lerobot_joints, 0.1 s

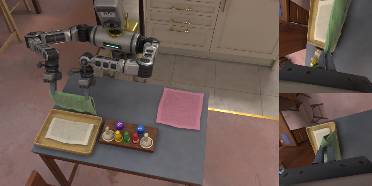R joints 102 49 -80 108 -95 92 -38, 488 -191 204, 41 4 -91, -91 -10 -41, 10. L joints 110 13 -88 95 86 -94 -3, 467 0 204, 41 5 -91, -90 -10 -41, 4. Torso joints 307. Base. Camera 1197 575 1300, -59 -23 -77, -32 95 -3
{"right_j1.pos": 102.5, "right_j2.pos": 48.8, "right_j3.pos": -79.6, "right_j4.pos": 107.6, "right_j5.pos": -95.5, "right_j6.pos": 91.8, "right_j7.pos": -37.8, "right_grip.pos": 9, "left_j1.pos": 110.5, "left_j2.pos": 13.3, "left_j3.pos": -88.4, "left_j4.pos": 94.7, "left_j5.pos": 85.9, "left_j6.pos": -93.9, "left_j7.pos": -2.8, "left_grip.pos": 4, "t1.pos": 306.7, "forward.pos": 0.0, "left.pos": 0.0, "turn_left.pos": 0.0}

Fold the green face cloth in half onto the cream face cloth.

{"right_j1.pos": 100.9, "right_j2.pos": 46.9, "right_j3.pos": -80.2, "right_j4.pos": 103.5, "right_j5.pos": -101.3, "right_j6.pos": 86.9, "right_j7.pos": -40.1, "right_grip.pos": 7, "left_j1.pos": 109.9, "left_j2.pos": 12.6, "left_j3.pos": -90.5, "left_j4.pos": 90.8, "left_j5.pos": 80.0, "left_j6.pos": -90.8, "left_j7.pos": -5.8, "left_grip.pos": 4, "t1.pos": 306.2, "forward.pos": -0.1, "left.pos": 0.0, "turn_left.pos": 0.0}
